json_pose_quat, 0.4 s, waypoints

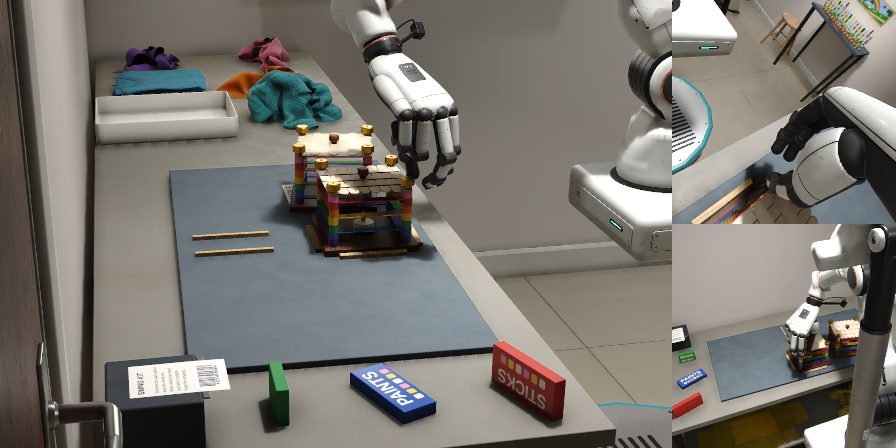R 499 35 140, 1 0 -100, -47 88 0, 26, tips 21 43 177, 33 89 178, 9 91 178, -14 57 94, -31 56 85. Base. Camera 981 1706 711, -18 -92 -36, -98 20 0
{"arm": {"position": [0.499, 0.035, 0.140], "rotation": [0.004, -0.242, 0.970, 0.001], "gripper": 0.026, "thumb": [0.021, 0.043, 0.177], "index": [0.033, 0.089, 0.178], "middle": [0.009, 0.091, 0.178], "ring": [-0.014, 0.057, 0.094], "little": [-0.031, 0.056, 0.085]}, "base": [0.000, 0.000, 0.000]}

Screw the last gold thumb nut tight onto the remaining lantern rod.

{"arm": {"position": [0.498, 0.035, 0.138], "rotation": [0.002, -0.233, 0.972, 0.001], "gripper": 0.021, "thumb": [0.021, 0.048, 0.177], "index": [0.033, 0.086, 0.178], "middle": [0.009, 0.087, 0.178], "ring": [-0.014, 0.057, 0.093], "little": [-0.030, 0.056, 0.085]}}
